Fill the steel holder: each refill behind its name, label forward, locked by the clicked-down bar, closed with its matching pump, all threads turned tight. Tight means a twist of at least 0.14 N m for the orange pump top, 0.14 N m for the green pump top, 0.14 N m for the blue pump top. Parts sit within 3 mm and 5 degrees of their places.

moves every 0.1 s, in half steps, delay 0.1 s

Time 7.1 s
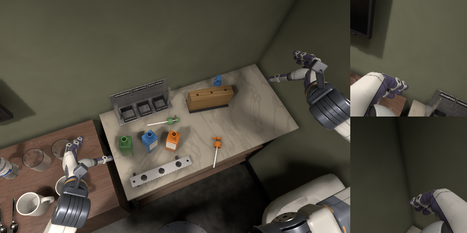C563 R593635362459567562573484566096t515488623i521606624m504606625r487607622l472604602e662644282 L451684313545562564584495446096t515512623i521394624m504394625r487393622l472396602e414709218

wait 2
R496504501499498504500
R487508502498496508500
R478514504497492516500
R468518503496490522500
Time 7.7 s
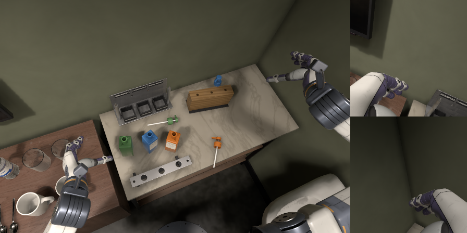C563 R592636362455566560573488567096t515488623i521606624m504606625r487607622l472604602e662644282 L451684313545562564584495446096t515512623i521394624m504394625r487393622l472396602e414709218

R460522503493486529500
R451524502492484535500
R442528500489482543500
R433526495487480552500
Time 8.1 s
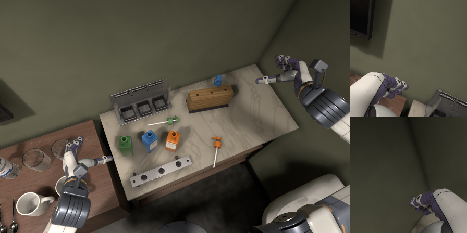C563 R582640362436557552567506574096t515488623i521606624m504606625r487607622l472604602e662648283 L451684313545562564584495446096t515512623i521394624m504394625r487393622l472396602e414709218

R428522489485480558500
R423518486481478565500
R418512480475476572500e497550512
R418504476469476578500e491558516
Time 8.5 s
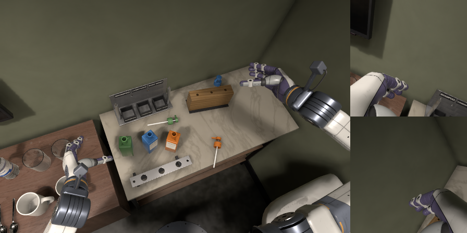C563 R564644359409525534542544580096t515488623i521606624m504606625r487607622l472604602e662657285 L451684313545562564584495446096t515512623i521394624m504394625r487393622l472396602e414709218

R417492469464476585500e487556517
R424484469457476589500e487558515
R430472467451474594500e482562518
R442462470446474599500e480564517
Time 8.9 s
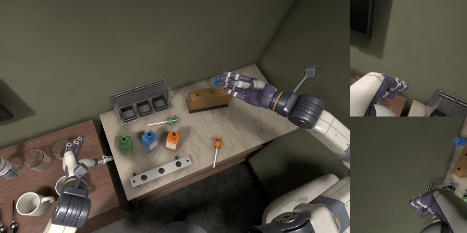C563 R550640353404481520499573568096t515488623i521606624m504606625r487607622l472604602e660665287 L451684313545562564584495446096t515512623i521394624m504394625r487393622l472396602e414709218

R455458476439474601500e478564517
R470456483432472603500e474564517
R483456493428472604500e470564518
R497460503423470606500e465564519
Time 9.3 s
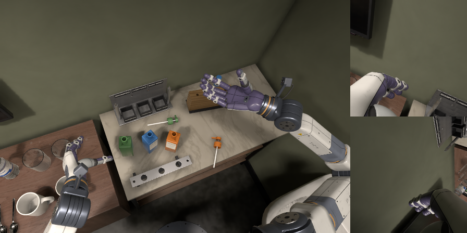C563 R543630349433430525436571529096t515488623i521606624m504606625r487607622l472604602e656677290 L451684313545562564584495446096t515512623i521394624m504394625r487393622l472396602e414709218

R506472516421468606500e461564520
R513488527417468605500e456564521
R516504538415466604500e452562521
R516526546414468602500e448560520
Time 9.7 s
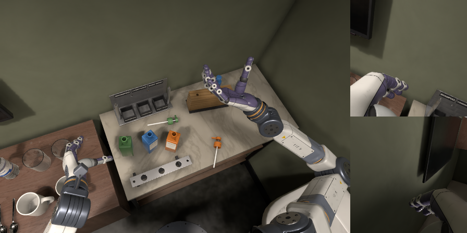C563 R547625354481422560402512486096t515488623i521606624m504606625r487607622l472604602e649689294 L451684313545562564584495446096t515512623i521394624m504394625r487393622l472396602e414709218

R511546547416470600500e446556520
R503564547418472595500e447552518
R496582543419476591500e445546517
R485598535418478588500e443542517
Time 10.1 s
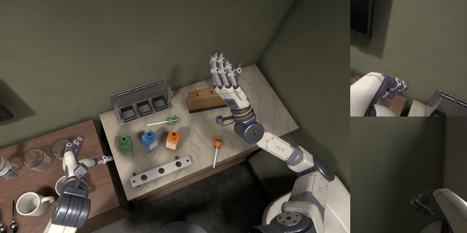C563 R550636365506465594424438481096t515488623i521606624m504606625r487607622l472604602e639700298 L451684313545562564584495446096t515512623i521394624m504394625r487393622l472396602e414709218

R476608524419484584500e443538517
R466614511423488577500e441536516
R459618498425492570500e442532514
R455618485427496562500e444530513
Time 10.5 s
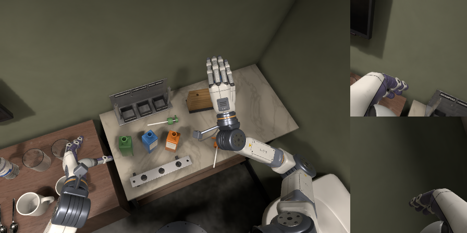C563 R544660369499521598471406520096t515488623i521606624m504606625r487607622l472604602e628708301 L451684313545562564584495446096t515512623i521394624m504394625r487393622l472396602e414709218

R454614474430500554500e444524513
R454606464436504546500e446520513
R457600454441508539500e449518512
R459590448445510532500e449516510
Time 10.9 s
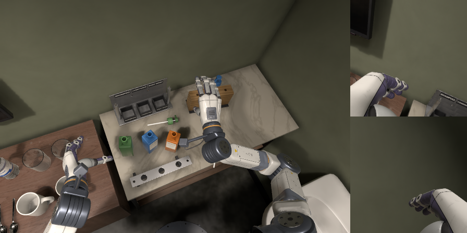C563 R534684363483560579504421561096t515488623i521606624m504606625r487607622l472604602e617713303 L451684313545562564584495446096t515512623i521394624m504394625r487393622l472396602e414709218

R462580445448510526500e452514507
R468570445456510521500e458512507
R476558447462510516500e465510506
R481548451467508511500e467506505
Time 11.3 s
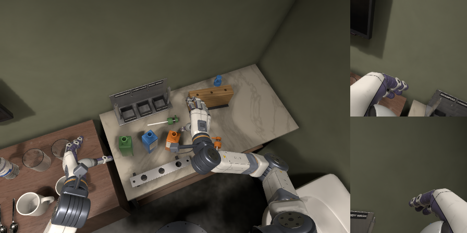C563 R527701351475578557522447582096t515488623i521606624m504606625r487607622l472604602e608716305 L451684313545562564584495446096t515512623i521394624m504394625r487393622l472396602e414709218

R484540456471508506500e472504504
R487534461476508503500e474504505
R493524469482506503500e480504503
R494516477487504502500e487504502
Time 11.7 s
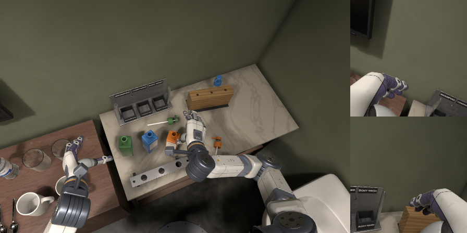C563 R524709342474586543529464589096t515488623i521606624m504606625r487607622l472604602e602717305 L451684313545562564584495446096t515512623i521394624m504394625r487393622l472396602e414709218

R498510487e491500502
R498506493496502501500e496500501
hold
hold
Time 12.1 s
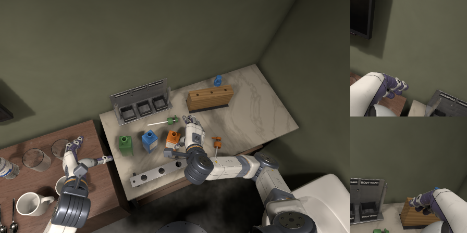C563 R523711339473588539531469590096t515488623i521606624m504606625r487607622l472604602e600718306 L451684313545562564584495446096t515512623i521394624m504394625r487393622l472396602e414709218

hold
R500506500t500507501i500494501m500493500r500493500l500495503
R500514500t500512501i500488501m500488500r500488500l500491505
R500526500t500513501i500486501m500488500r500488500
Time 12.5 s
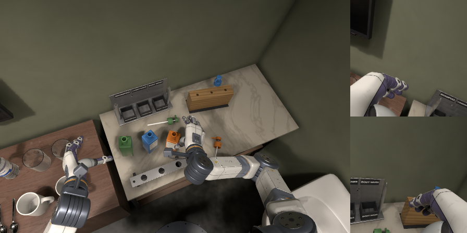C563 R523711339473588539531469590096t515491624i521602625m504603625r488603622l472602604e600718306 L451684313545562564584495446096t515512623i521394624m504394625r487393622l472396602e414709218

R500534500t500512500i500488500m500488500r500488500l501490504
R502532501t500506501i500498500m500498500r500494500l501495502
R502522501t501520500i500491500m500494500r500495500l500495502
R500512500t500506500i500498500m500499500l500498501
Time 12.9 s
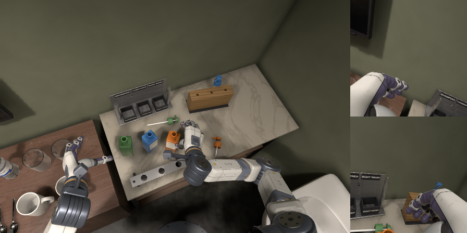C563 R523717339474588539531469590071t515505625i521590626m504592625r488590622l473592608e602720303 L451684313545562564584495446096t515512623i521394624m504394625r487393622l472396602e414709218

Rt501519498i500490500m500494500r500498500
Rt499492500i500502500m500498500
hold
Rt499488500
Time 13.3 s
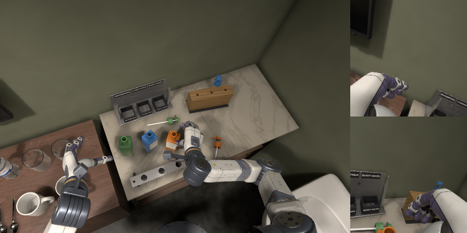C563 R523718339474588539531469590055t515515625i521584626m504587625r488588622l472590609e603720302 L451684313545562564584495446096t515512623i521394624m504394625r487393622l472396602e414709218

hold
R495510503
R490526505
R483548509e501508490
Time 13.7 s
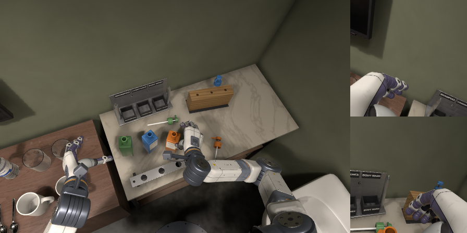C563 R523719339474588539531469590065t515507624i521587626m504587625r488588622l472590609e603720302 L451684313545562564584495446096t515512623i521394624m504394625r487393622l472396602e414709218

R477564514e500510487
R477568514e498512487
R480560513e496512486
R486542511
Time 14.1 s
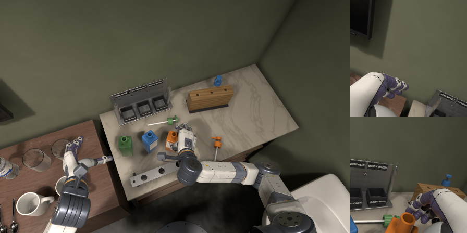C563 R519731342474588539531469590066t515507624i521587626m504587625r488588622l472590609e603722299 L451684313545562564584495446096t515512623i521394624m504394625r487393622l472396602e414709218

R492526506
R495514503
hold
hold
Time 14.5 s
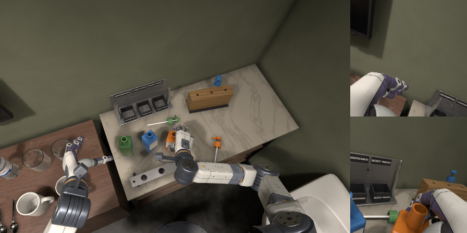C563 R517736343473588539531469590066t515507624i521587626m504587625r488588622l472590609e602724298 L451684313545562564584495446096t515512623i521394624m504394625r487393622l472396602e414709218

hold
Rt500510500i500491500m500490500r500491500l500491500
Rt500513500i500489500m500488500r500488500l500489500
Rt500512500i500489500m500488500r500488500l500490500
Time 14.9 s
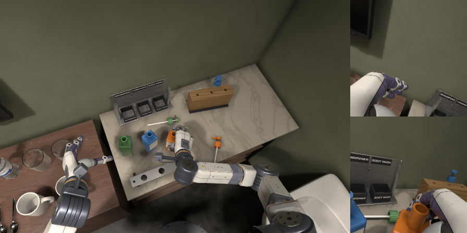C563 R517737343473588539531469590058t515510624i521583626m504583626r488584622l473584610e602724298 L451684313545562564584495446096t515512623i521394624m504394625r487393622l472396602e414709218

Rt500501500i500500499m500501500r500495500
Rt501512498i500496499m500501499l500499500
R502500501t502524496i500491499m500498499r500501500
R502496501t502528494i500487498m500494498r500497499
